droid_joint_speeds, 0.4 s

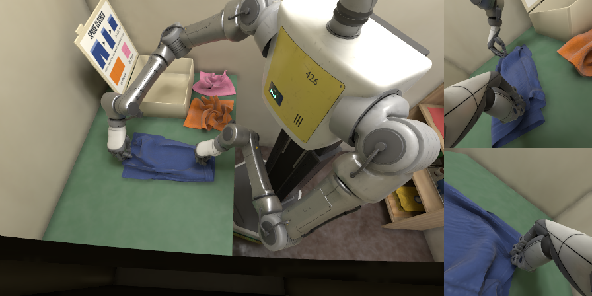R joints 29 53 -47 93 74 -45 -26, 615 -299 814, 0 0 -100, 56 83 0, 0, tips 17 42 134, 26 54 136, 7 55 136, -11 51 132. L joints 27 10 -93 111 -11 -89 76, 321 -136 816, 0 0 -100, -90 44 0, 0, tips 18 -46 133, 26 -56 136, 6 -55 135, -11 -55 132. Torso joints 822. Base. Camera 480 268 1654, -25 -43 -87, -89 45 3

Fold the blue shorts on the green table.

[0.10, -0.03, 0.00, -0.18, 0.31, -0.11, -0.44, 1.00, 0.000, 0.000, 0.000, 0.000, 0.000, 0.000, 0.000, 0.000, 0.000, 0.000, 0.000, 0.000, 0.00, 0.00, -0.03, 0.01, -0.02, -0.03, 0.05, 1.00, 0.000, 0.000, 0.000, 0.000, 0.000, 0.000, -0.001, 0.002, 0.000, 0.000, 0.000, 0.000, -0.001, 0.000, 0.000, 0.000]
